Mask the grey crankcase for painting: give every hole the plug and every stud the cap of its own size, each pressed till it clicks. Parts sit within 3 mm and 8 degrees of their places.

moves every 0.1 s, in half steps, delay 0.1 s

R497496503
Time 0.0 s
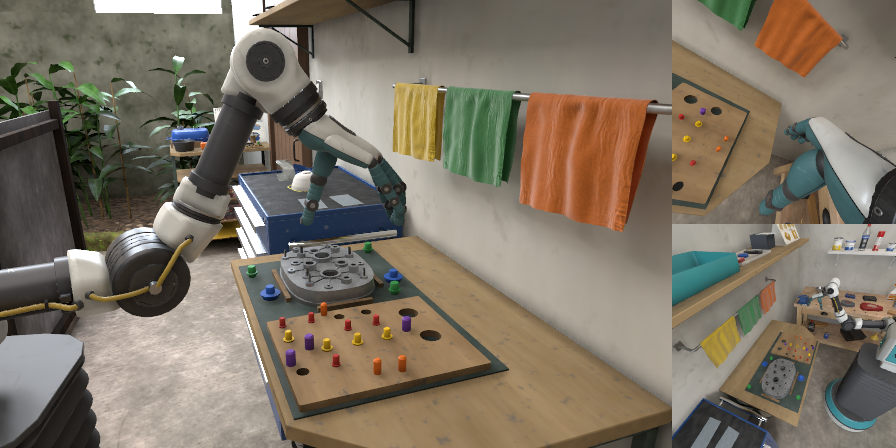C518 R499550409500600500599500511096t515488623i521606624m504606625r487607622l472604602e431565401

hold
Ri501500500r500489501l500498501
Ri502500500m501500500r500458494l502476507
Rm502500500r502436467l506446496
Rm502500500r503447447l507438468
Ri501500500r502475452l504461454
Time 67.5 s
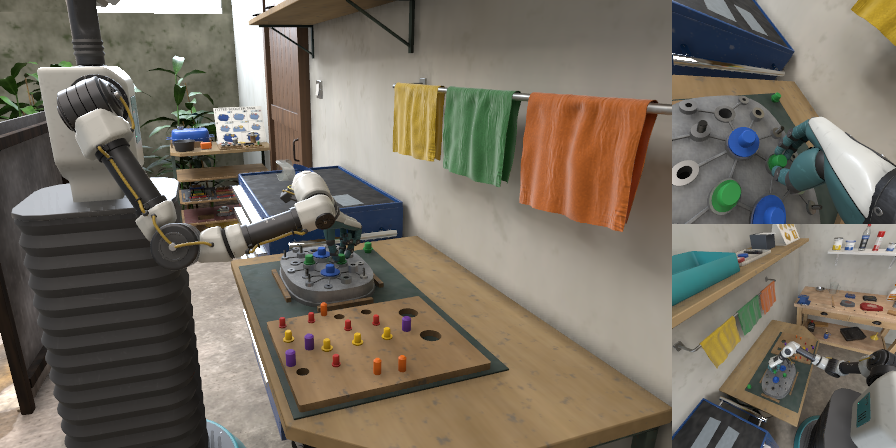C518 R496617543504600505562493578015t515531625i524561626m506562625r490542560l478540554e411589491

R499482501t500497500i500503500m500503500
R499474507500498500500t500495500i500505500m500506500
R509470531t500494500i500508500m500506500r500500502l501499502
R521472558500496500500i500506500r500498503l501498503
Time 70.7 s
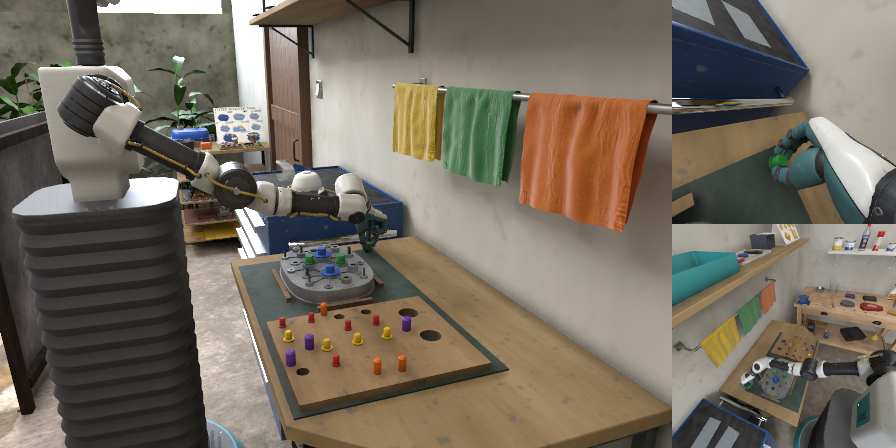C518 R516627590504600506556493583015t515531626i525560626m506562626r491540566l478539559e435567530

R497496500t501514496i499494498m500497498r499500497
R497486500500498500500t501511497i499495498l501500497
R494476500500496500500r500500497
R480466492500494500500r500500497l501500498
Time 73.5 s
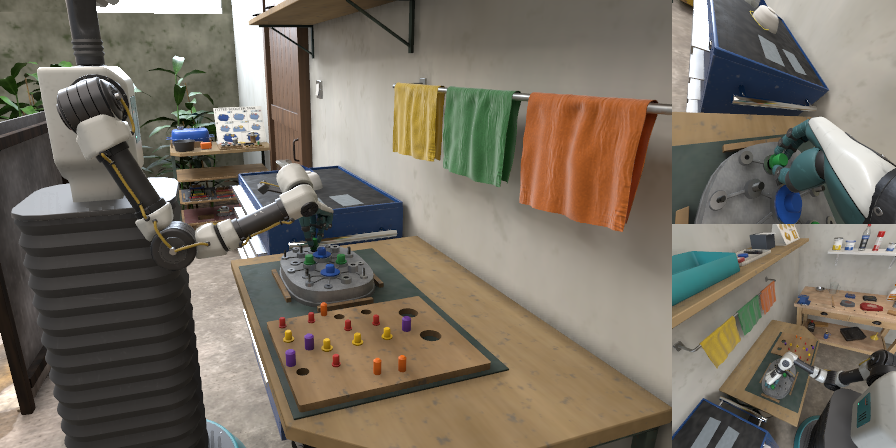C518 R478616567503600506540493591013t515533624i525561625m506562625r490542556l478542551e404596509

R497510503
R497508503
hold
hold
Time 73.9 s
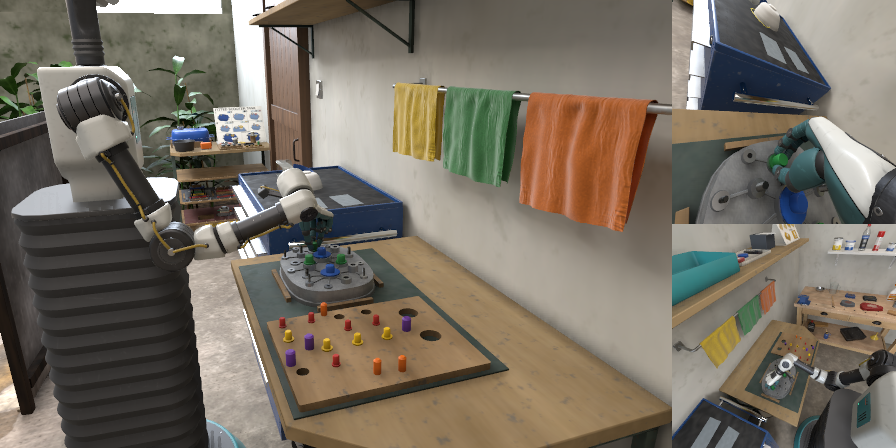C518 R478618567503600506540493591013t515533624i525561625m506562625r490542556l478542551e403596509

hold
hold
hold
R499498501
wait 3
R499504501t502516495i498491497m499492496r499501500
R499512501t502517494m499491496
R497520500t502518494
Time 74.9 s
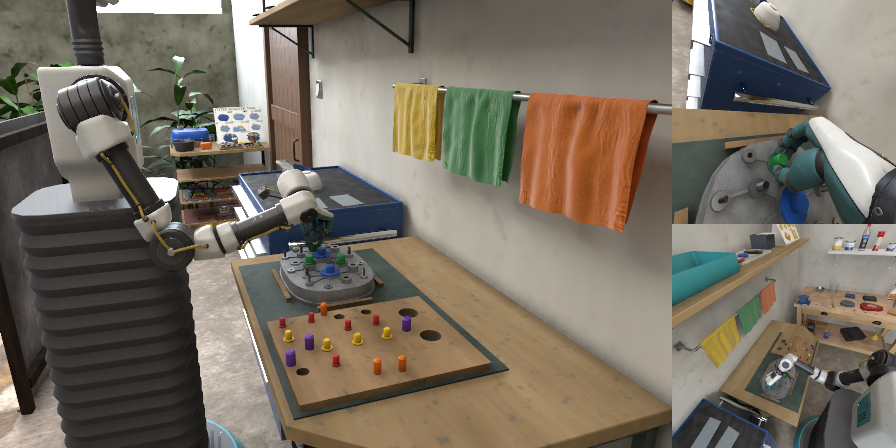C518 R478619567503600507540493591013t515533624i525560625m506561625r490542556l478542551e403596509

R497528500
R499534499
R499538499m501493497
R499538499
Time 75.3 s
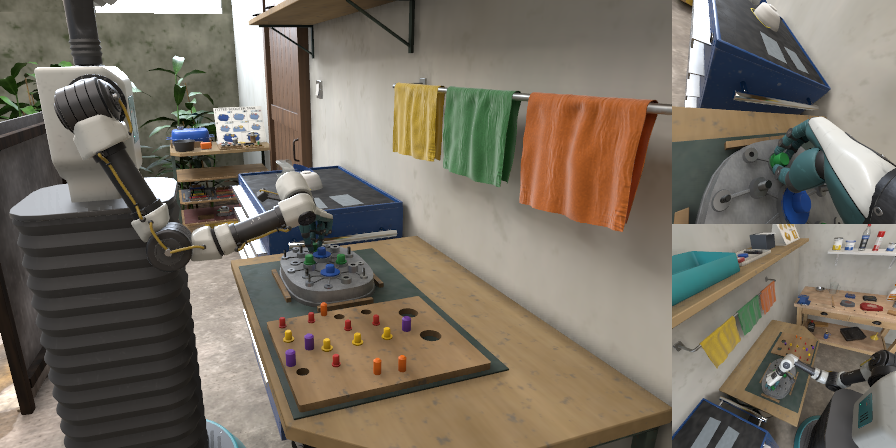C518 R478619567505600508540491591011t515534624i525560625m505561624r490543556l478542551e402596509

hold
hold
hold
hold
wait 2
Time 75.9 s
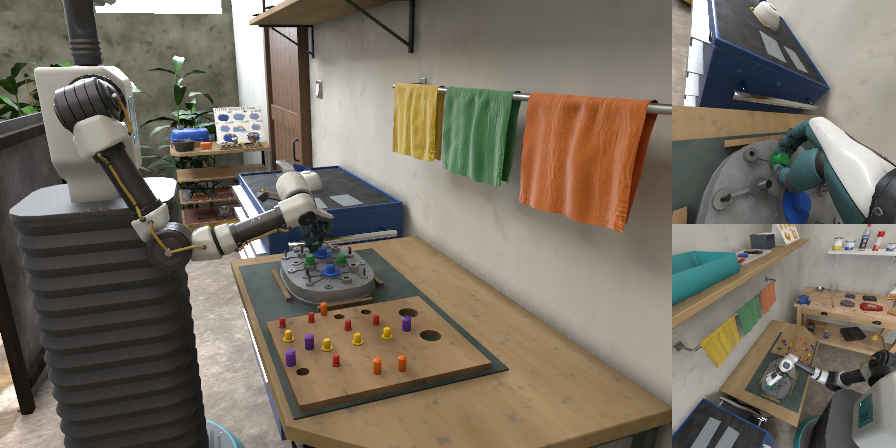C518 R478619567505600507540491591012t515534624i525560625m506562624r490543556l478542551e403596508

hold
R496522501t501515496m500493498
R496506504t501511497i498493498m500495499
R496496504t501509498i498494499m500495499
R496488504t501508498i499496499m500496499
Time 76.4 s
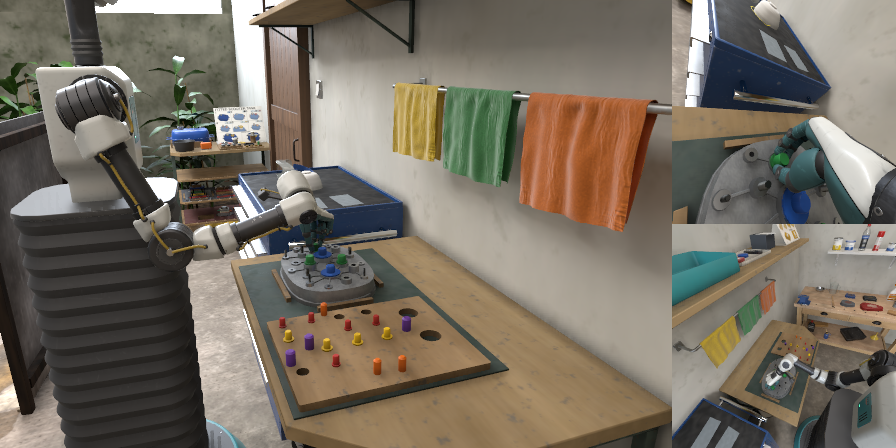C518 R478619567504600506540493591013t515534624i524560625m506562625r490543556l478542551e403596509

R496486504t501507498m500497499l501500501
Rt501506499i499497499r500500501
Rm500498499r500499502l501499502
R497490503t501506499r500499503l501499502
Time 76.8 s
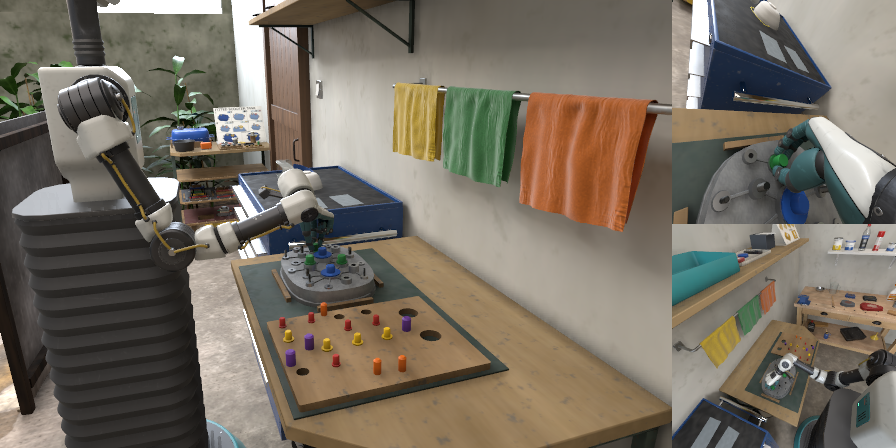C518 R478618567503600506540493591014t514532625i524560625m506563625r490543557l478542552e403596509

Ri500498500l500499502
Rr500499502l500499502
Rt501504499i500499500
Rt500501500m500499500r500500499l501500500
R497492500t500499500i500501500m500501500l500501499
R497482500t500497500i500503500m500503500
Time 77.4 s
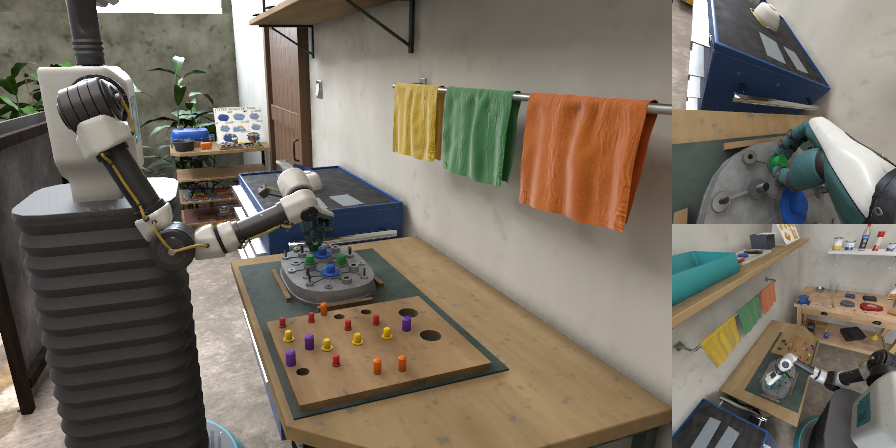C518 R478618567503600507540493591016t514531625i524560626m506563625r490541560l478540554e403596509

R497472497500498500500t500496500i500505500m500505500
R496460482500496500500t500496500m500503500l501500500
R494452460500496500500t500498500m500499500r500499503l501500502
R493456431499496501500m500498500r500499505l500500502
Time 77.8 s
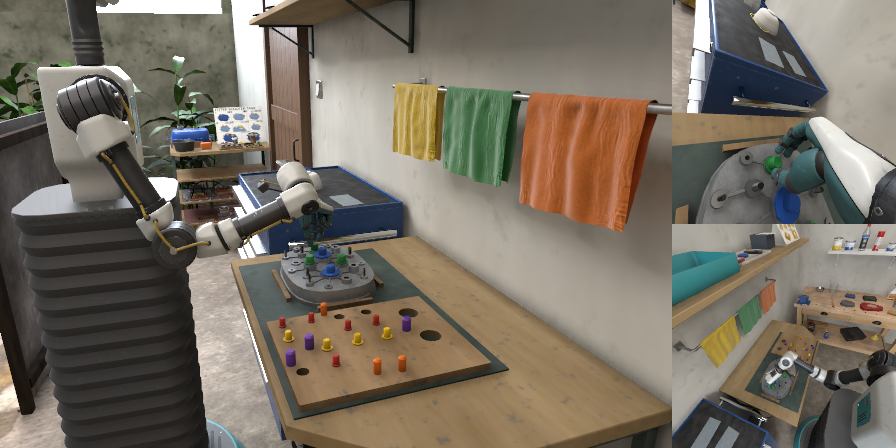C518 R478613566503600507539493592023t514528625i524564626m506567625r490542559l478541554e405595507

R490466408499494501500t501501500
R490478397500494500500r500500504l500500502
R488488393500494500500
R488496393500494500500t500501499r500500502
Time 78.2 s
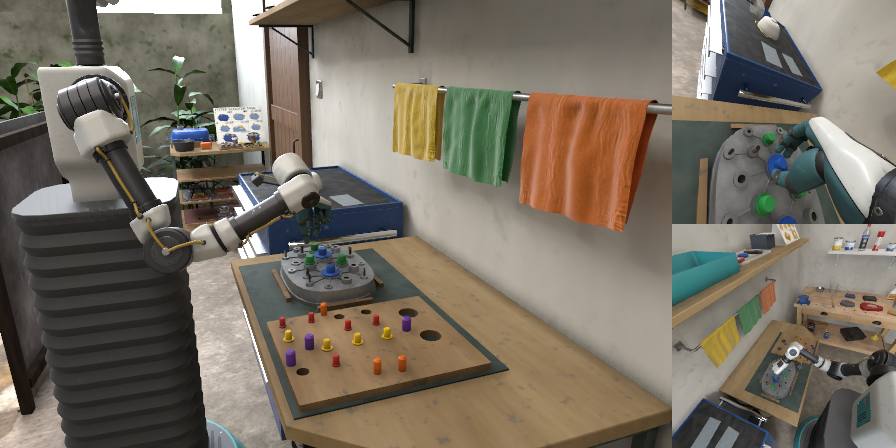C518 R477606548503600507535493593023t515527625i524565626m506565625r490541564l478541556e407591489

R487500394500494500500l500500501
R488504395499494501500
R490506394499494501500
R490510391500494500500l501499501
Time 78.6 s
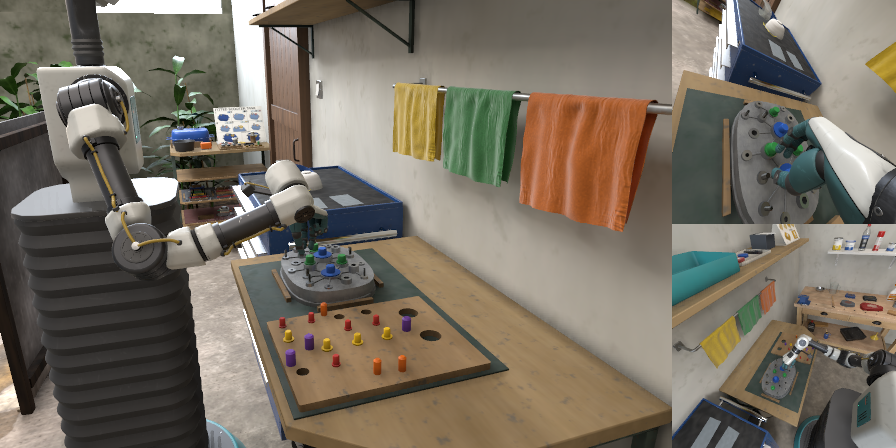C518 R474606525502600507531493595022t515529624i524565626m506565625r490541566l478541557e403583466

R490512391500494500500
R488512393500494500500
R490514394499494499500l500499501
R490516394497494500500
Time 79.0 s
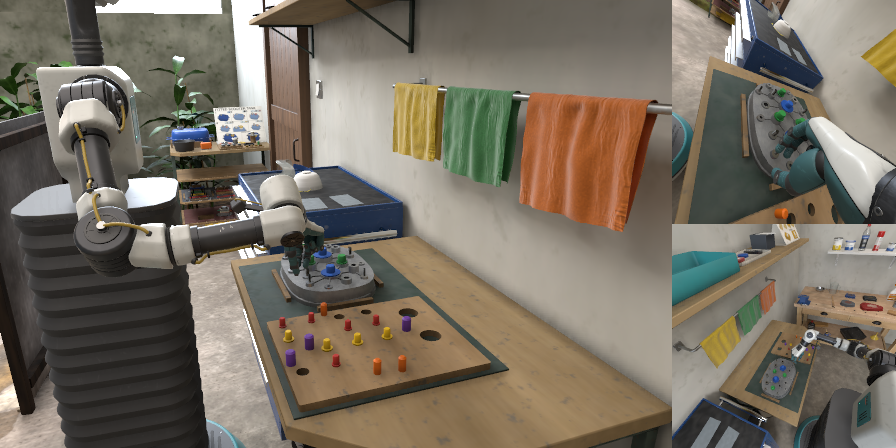C518 R473608502502600507527492596022t515529624i524565626m506565625r490541566l479540558e396570449

R490516397499494501500
R491518398500494500500
R491518407500494500500
R491518421
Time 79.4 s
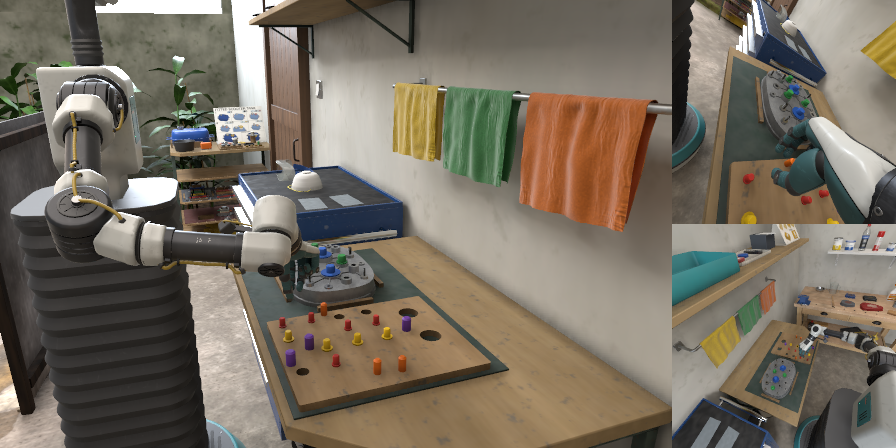C518 R471613477502600507522492597022t515529624i524565626m506565625r490541566l478539559e392558439

R493514439499496501500
R496512459497496500500
R497508477
R499506490500498500500
